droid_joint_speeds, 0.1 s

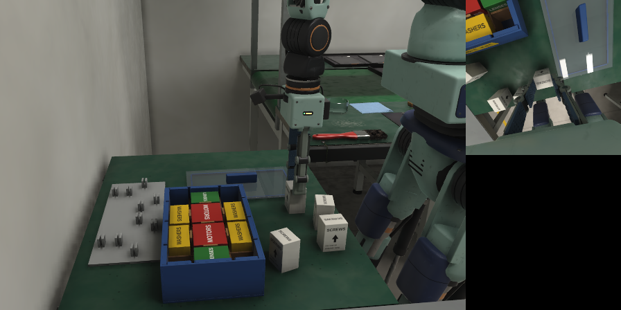R joints -8 40 0 141 -21 0 29, 316 41 829, 0 0 -100, 0 -100 0, 40. Torso joints 429. Camera 530 822 1217, -10 -92 -39, -99 11 0

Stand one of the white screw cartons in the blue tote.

[0.09, -0.23, 0.12, 0.03, 0.01, 0.20, -0.01, 0.78, 0.002]
